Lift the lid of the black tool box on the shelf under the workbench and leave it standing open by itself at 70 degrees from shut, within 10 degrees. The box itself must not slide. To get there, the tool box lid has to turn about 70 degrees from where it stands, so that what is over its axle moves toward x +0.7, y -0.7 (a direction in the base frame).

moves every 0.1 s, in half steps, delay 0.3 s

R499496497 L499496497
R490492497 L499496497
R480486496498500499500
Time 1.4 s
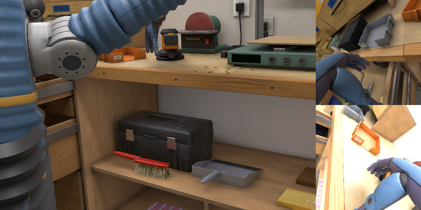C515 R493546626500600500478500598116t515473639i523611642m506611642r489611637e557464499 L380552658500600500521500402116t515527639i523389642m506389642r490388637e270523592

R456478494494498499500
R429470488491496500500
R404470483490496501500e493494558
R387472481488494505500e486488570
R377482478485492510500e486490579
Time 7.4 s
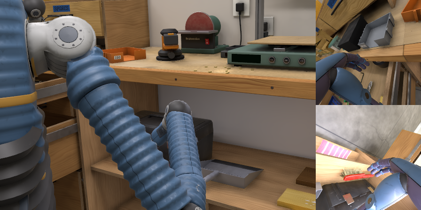C515 R504634610530547583416555499116t515473639i523611642m506611642r489612637e508627452 L381552658500600500521500402116t515527639i523389642m506389642r490388637e271523593

R445504554502498455500e487534577
R446494552502502455500e480536582
R449486552502506455500e472536587
R449480547500508454500e468536592
R448472544499512456500e460534597
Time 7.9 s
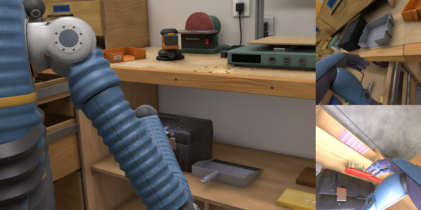C515 R490636626543529586446584499116t515473639i523611642m506611642r489612637e505636472 L381552658500600500521500402116t515527639i523389642m506389642r490388637e271523593

R447466542499516456500e456532601
R449462538500518459500e446530598
R453466531499516465500e434530582
R461472522497512473500e444522568
R472478514496508482500e467510548
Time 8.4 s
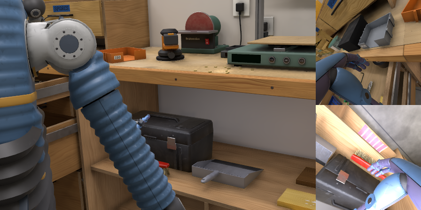C515 R478629638560508579485599502116t515473639i523611642m506611642r489612637e495644497 L381552658500600500521500402116t515527639i523389642m506389642r490388637e271523593

R483484506499506490500
R492490502
hold
hold
hold
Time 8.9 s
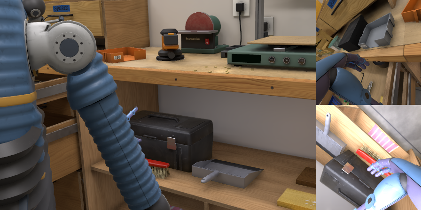C515 R471624641567500574500600500116t515473639i523611642m506611642r489612637e486647507 L381552658500600500521500402116t515527639i523389642m506389642r490388637e271523593

hold
hold
R499494497
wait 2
R501496498
hold
R499496497
hold
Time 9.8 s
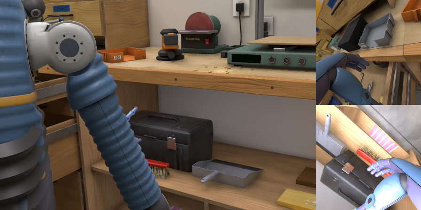C515 R471624641567500575499600500116t515473639i523611642m506611642r489612637e486647507 L381552658500600500521500402116t515527639i523389642m506389642r490388637e271523593

Ri498500500m499484499r500494501
Ri495500500m498455489r499466498
Ri493500500m500431458r500428469
Rm502445443r502432441
Ri497500500m502474460r500463444
Rm501495485r501492471
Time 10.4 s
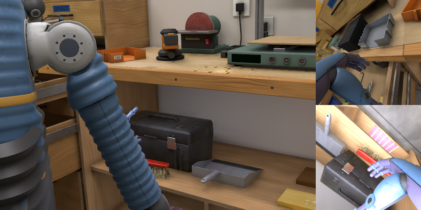C515 R472624641567500575499600500105t515473639i519611642m504576635r489586637e487647507 L381552658500600500521500402116t515527639i523389642m506389642r490388637e271523593

Rm500499493r501499491
Rr501500494
R503498504
R512504516
R523512533499500497500r500500499
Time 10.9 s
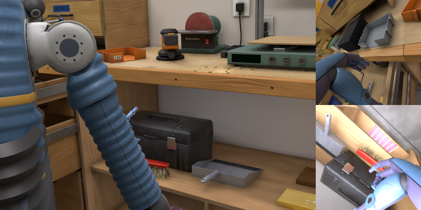C515 R472624641567500575499600500085t515473639i515611642m506534583r491531575e487647507 L381552658500600500521500402116t515527639i523389642m506389642r490388637e271523593

R536522550
R544526561
R547524567
R547518565500498500500e511490538
R541512559e508492534
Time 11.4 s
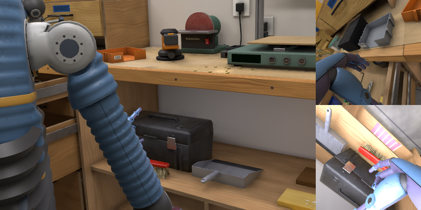C515 R478628650567500574501600500085t515473639i515611642m506534580r491531571e490646513 L381552658500600500521500402116t515527639i523389642m506389642r490388637e271523593

R534508546
R524502531
R514498517
R505496507
hold
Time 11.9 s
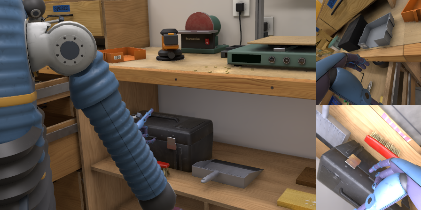C515 R489633665566500575501600500085t515473639i515611642m506534580r491531571e492643521 L381552658500600500521500402116t515527639i523389642m506389642r490388637e271523593

hold
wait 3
R496494498
hold
hold
hold
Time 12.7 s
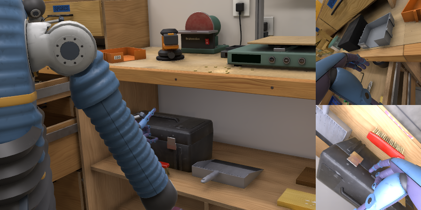C515 R490633667566500575501600500085t515473639i515611642m506534580r491531571e493643522 L381552658500600500521500402116t515527639i523389642m506389642r490388637e271523593

R501496503
R505498507
R507498508
R507496508
R505496507
R503496506
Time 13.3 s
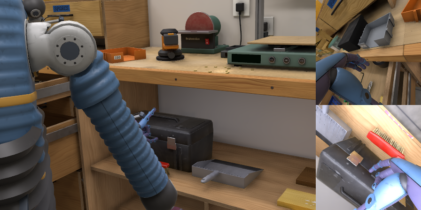C515 R490633668566500575501600500085t515473639i515611642m506534580r491531571e493643522 L381552658500600500521500402116t515527639i523389642m506389642r490388637e271523593

R503496504
R503496504
hold
hold
hold
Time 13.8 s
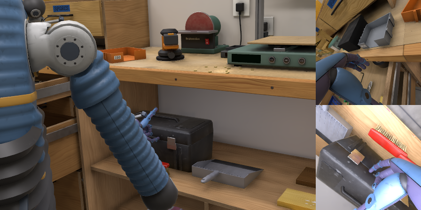C515 R492634670566500575501600500085t515473639i515611642m506534580r491531571e493642524 L381552658500600500521500402116t515527639i523389642m506389642r490388637e271523593

R500496500
R502498501
hold
hold
hold
R501496498
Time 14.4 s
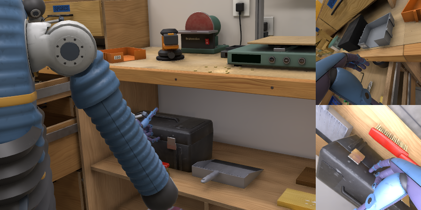C515 R492634671566500575500600500085t515473639i515611642m506534580r491531571e493642524 L381552658500600500521500402116t515527639i523389642m506389642r490388637e271523593

R501498498
R501500498
R501500498
R500500500
hold
R502498501
Ri500501500
R503496504i500502500
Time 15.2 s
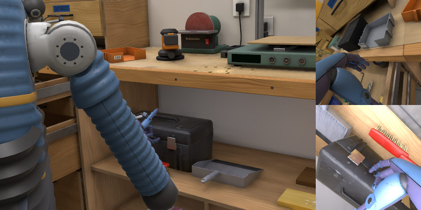C515 R493635671566500575500600499084t515473639i515610642m506534580r491531571e494642524 L381552658500600500521500402116t515527639i523389642m506389642r490388637e271523593

R503496504503500499500
hold
hold
R503498504i500503499
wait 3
R504496502i500502500
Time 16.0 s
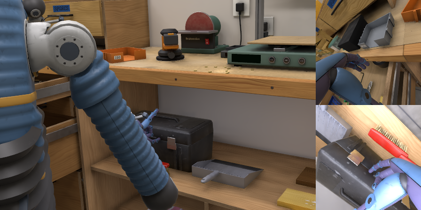C515 R493635671566501575499600499084t515473639i515610642m506534580r491531571e493642524 L381552658500600500521500402116t515527639i523389642m506389642r490388637e271523593

R502496501
hold
hold
R513496493515500515500e493508476
R527498485528500536500e490514449
R537502479540500552500i499502499e488518427
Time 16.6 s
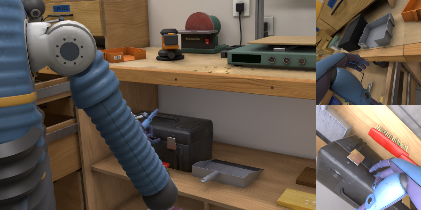C515 R493635671566501575500600499085t515473639i515611642m506534580r491531571e494642524 L381552658500600500521500402116t515527639i523389642m506389642r490388637e271523593

R540506477546500557500e487516415
R540514474548500561500e481516410
R537518475548500561500
R529522480544500556500
R522518485537500545500
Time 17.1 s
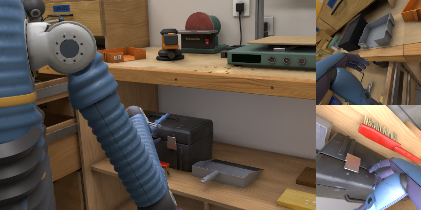C515 R501638666565506576456585530085t515473639i515611642m506534580r491531571e490646506 L381552658500600500521500402116t515527639i523389642m506389642r490388637e271523593

R512510491522500526500
Ri499500500
R501496498502500501500
Ri499498501
hold
